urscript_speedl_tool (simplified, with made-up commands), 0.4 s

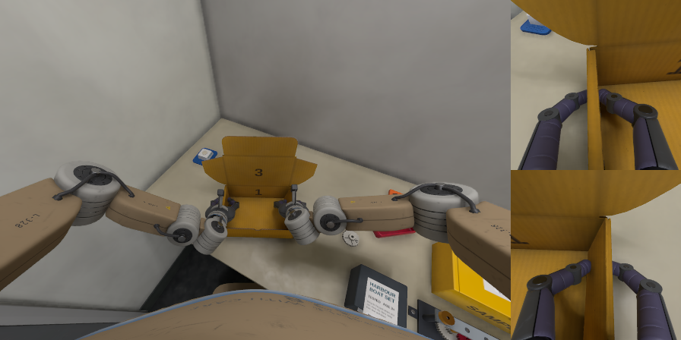R 122 624 341, 3 73 69, 100 -1 -4, 13, tips 0 -13 142, 0 17 144. L -109 624 349, 3 62 78, 100 3 -6, 2, tips 0 9 144, 0 -10 145. Base. Head 0 52. Camera 661, 0 79 62, 100 0 0

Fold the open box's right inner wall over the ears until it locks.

right: speedl(in_tool([0.001, 0.009, 0.001, 0.00, 0.00, 0.00]), a=5)
right: rq_move(255)
right: set_thumb([0.000, 0.000, 0.000])
right: set_index([0.000, 0.001, 0.003])
left: speedl(in_tool([0.000, 0.000, 0.000, 0.00, 0.00, 0.00]), a=5)
left: rq_move(255)
left: set_thumb([0.000, 0.000, 0.000])
left: set_index([0.000, 0.000, 0.000])
set_base([0.000, 0.000, 0.000])
set_head([0.00, 0.00])
